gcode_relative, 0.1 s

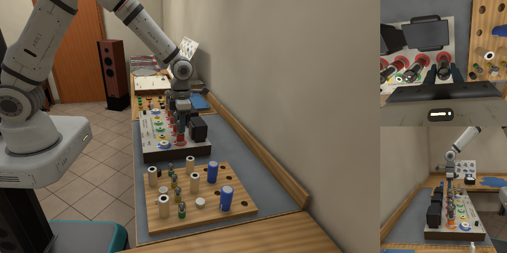R 554 114 137, 0 0 -100, 25 -97 0, 35. Base. Camera 589 -606 532, 0 88 -48, 100 1 3

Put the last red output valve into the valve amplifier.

G91 G1 X0.0 Y0.0 Z0.0 A0.0 B0.0 C0.0 S41.5
